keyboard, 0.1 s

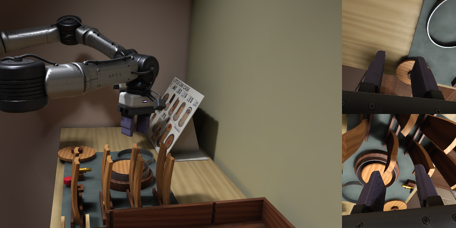R -83 310 935, -6 100 -6, -65 -9 -75, 46. L -164 338 1363, -3 99 13, 23 14 -96, 40. Base. Camera 548, 2 27 96, 100 -6 0

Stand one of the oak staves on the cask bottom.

R> d20 f6 w8 e8 j1 x5 L> x3
